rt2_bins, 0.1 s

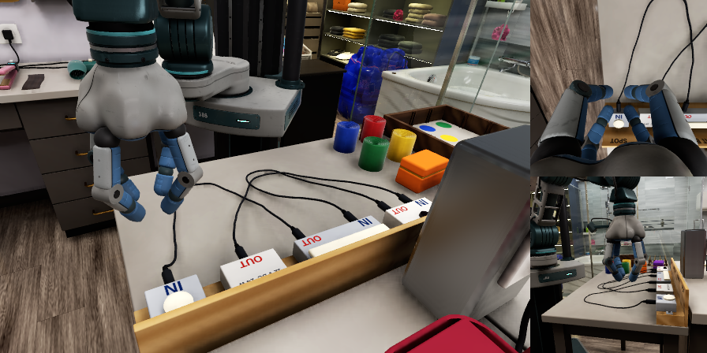R 629 124 125, 1 0 -100, 4 100 0, 33, tips 0 -26 158, 26 0 157, 0 26 158, -26 0 158. Base. Camera 908 334 360, -83 -20 -53, -26 96 5

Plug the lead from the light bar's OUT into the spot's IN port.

0 123 123 138 128 128 128 202 128 128 128 128 128 128 128 128 128 128 128 128 128 128 128
